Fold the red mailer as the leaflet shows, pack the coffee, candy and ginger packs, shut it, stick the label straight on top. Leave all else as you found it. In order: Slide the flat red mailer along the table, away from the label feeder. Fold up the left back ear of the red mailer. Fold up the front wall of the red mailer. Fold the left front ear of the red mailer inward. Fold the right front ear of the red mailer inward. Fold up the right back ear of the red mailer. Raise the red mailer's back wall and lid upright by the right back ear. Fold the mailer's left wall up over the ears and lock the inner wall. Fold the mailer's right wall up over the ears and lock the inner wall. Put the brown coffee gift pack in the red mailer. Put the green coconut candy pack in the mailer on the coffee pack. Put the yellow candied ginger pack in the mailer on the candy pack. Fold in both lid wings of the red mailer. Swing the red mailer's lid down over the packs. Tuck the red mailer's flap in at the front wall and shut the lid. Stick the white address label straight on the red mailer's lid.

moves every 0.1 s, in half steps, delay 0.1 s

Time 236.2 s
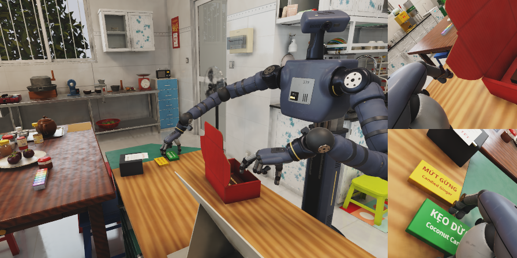C517 R466632574500600500408500462070t515505624i524590626m506590625r490540566l479539559e548556630 L554594431474594520591531474096t515512623i524394624m506393625r490460566l479461560e659588427

Rm500501500r499500500
Rt500502500i500497500m500498500
Rt500504500i500499500l500500499
Rt500502500i500498500
Rt500503500m500498500
Rt500507500i500496500m500496500r500501498l501500498
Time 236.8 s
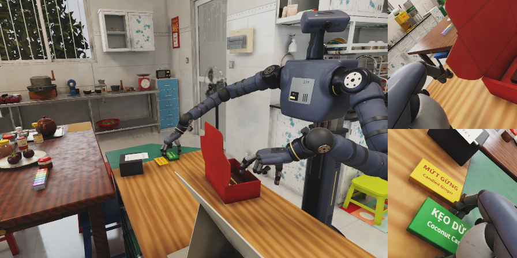C517 R466633574500600500408500462067t515506625i524588626m506588625r490540566l478539559e548556629 L554594431474594520591531474096t515512623i524394624m506393625r490460566l479461560e659588427

Rt500500499i500501500m500499500r501500500l501500500
Rt500503500i500498500m500498500
Rt500508500i500495500m500494500r500500498l500500498
Rt500503500i500497500m500496500r500500501l500500501
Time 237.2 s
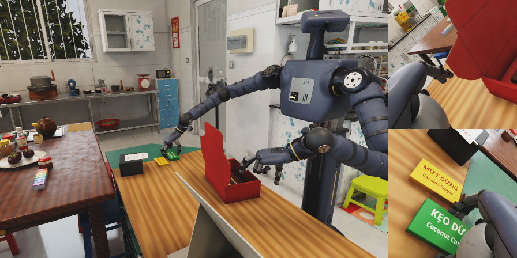C517 R466633574500600500408500462062t515509624i524587626m506586625r491540566l479539559e548556629 L554594431474594520591531474096t515512623i524394624m506393625r490460566l479461560e659588427

Rt500501500i500496500m500499500
Rt500502500i500499500m500499500r500500501l500500501
Rt500508500i500498500m500497500r500501498l500501498
Rt501512499i500497500m500495499r500500497l501500497
Ri500496500r500500497l501500497
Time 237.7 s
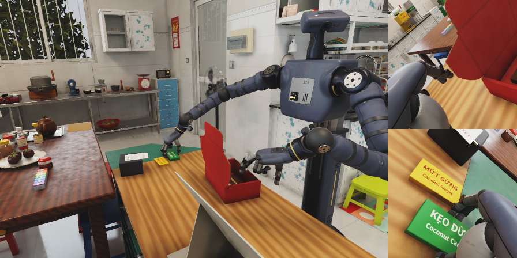C517 R466633574500600500408500462056t515513624i524583626m506583626r490540565l479539559e548556629 L554594431474594520591531474096t515512623i524394624m506393625r490460566l479461560e659588427

Rt501511499i500494500m500493499r500500497l501501498
Ri499493500m500492499r500500497l500500498
Rr500500497l500500498
Rt500511499m500493499r500500497l500500498
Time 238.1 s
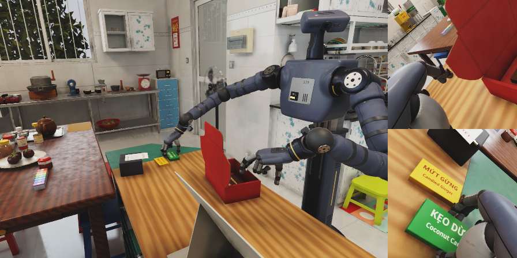C517 R466633574500600500408500462053t515514625i524582626m506582625r491540561l479540555e548556629 L554594431474594520591531474096t515512623i524394624m506393625r490460566l479461560e659588427

hold
Ri500495499m500494499r499501497l500501498
hold
R500494500
R500468500r500501499l500501499
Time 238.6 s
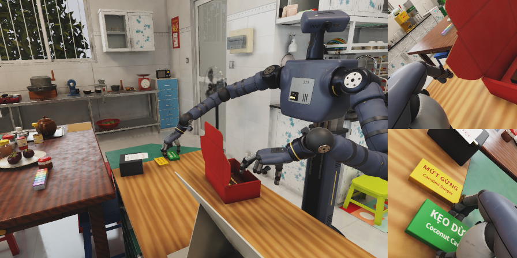C517 R466633574500600500408500462053t515514625i524582625m506582625r490541557l479541552e548556629 L554594431474594520591531474096t515512623i524394624m506393625r490460566l479461560e659588427

R504440499
R519428489500502500500
R538430476500504500500r500501499
R557436462500504500500
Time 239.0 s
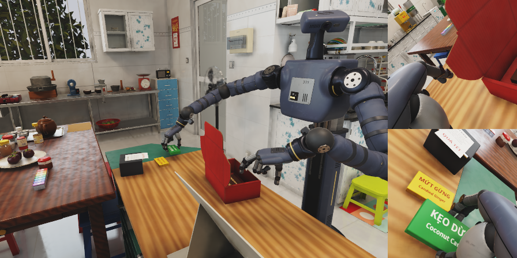C517 R469621572500600500407500463053t515514625i524582625m506582625r490542557l478542551e549552633 L554594431474594520591531474096t515512623i524394624m506393625r490460566l479461560e659588427

R572444452e510476522
R582454445500502500500e505480513
R586462443500504500500
R588472442
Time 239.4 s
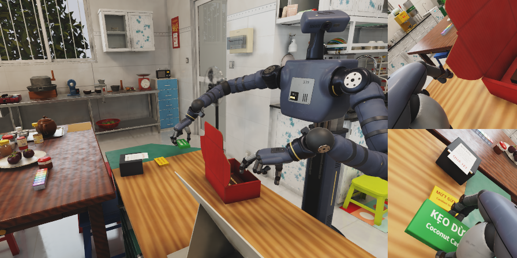C517 R484610562499600500406499465053t515514625i524582625m506582625r490542556l478542551e551547638 L554594431474594520591531474096t515512623i524394624m506393625r490460566l479461560e659588427

R589482442499502498500
R592490443501504497500
R595492446
R596494448499502498500
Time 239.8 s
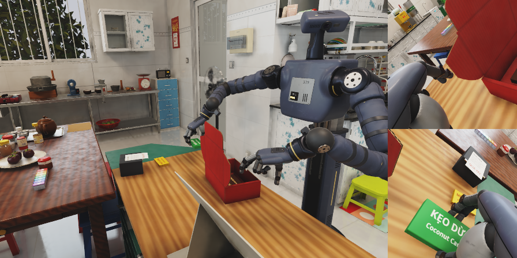C517 R504606550500600500405500468053t515514625i524582625m506582625r490542556l478542551e550549636 L554594431474594520591531474096t515512623i524394624m506393625r490460566l479461560e659588427

R595496446499502498500
R591496439500502500500e477536449
R582498432500504500500e471542432
R563498422e468544412
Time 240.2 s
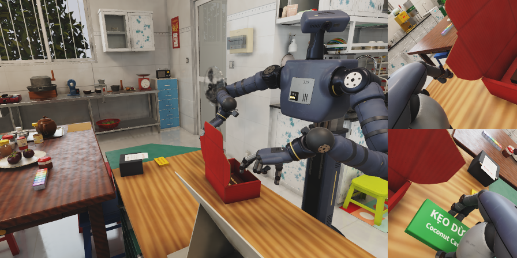C517 R524605538499600500405499469053t515514625i524582625m506582625r490542556l478542551e547556629 L554594431474594520591531474096t515512623i524394624m506393625r490460566l479461560e659587427

R546498411
R533500403
R529504398
R526504395
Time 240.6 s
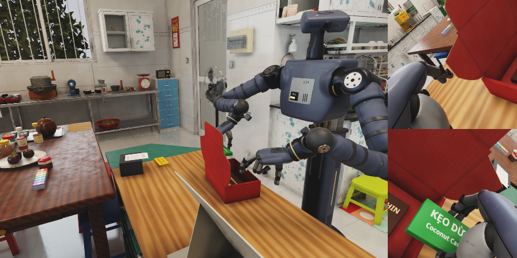C517 R534605518500600500404500470053t515514625i524582625m506582625r490542556l478542551e541565608 L554594431474594520591531474096t515512623i524394624m506393625r490460566l479461560e659588427

R523504394e494520383
R523504394e499512387
R520504403500500500500e507508397
R514502439e507504438
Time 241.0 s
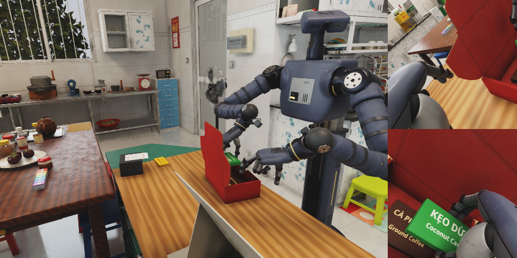C517 R539606495500600500404500470053t515514625i524582625m506582625r490542556l478542551e540571583 L554594431474594520591531474096t515512623i524394624m506393625r490460566l479461560e659588427

R505500479
hold
hold
hold
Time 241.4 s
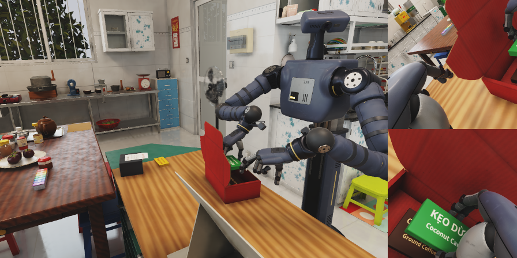C517 R540607490500600500404500471053t515514625i524582625m506582625r490542556l478542551e541571574 L554594431474594520591531474096t515512623i524394624m506393625r490460566l479461560e659588427

hold
hold
hold
hold
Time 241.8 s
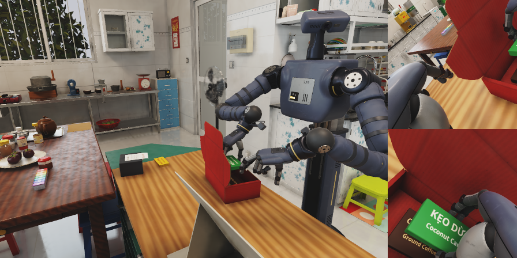C517 R540607490500600500404500470053t515514625i524582625m506582625r490542556l478542551e541571575 L554594431474594520591531474096t515512623i524394624m506393625r490460566l479461560e659588427

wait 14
Rt501512498r500501499
hold
hold
R500524494
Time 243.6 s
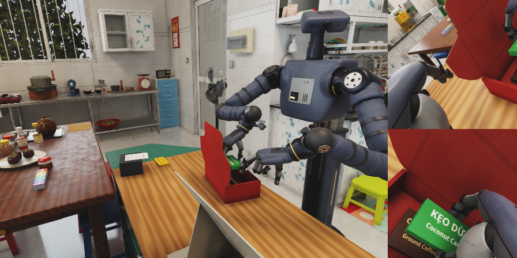C517 R540607490500600500404500470053t515514624i524582625m506582625r490543556l478542551e541571575 L554594431474594520591531474096t515512623i524394624m506393625r490460566l479461560e659588427

R503564484
R505580483
R500570489
R499554496e511514500
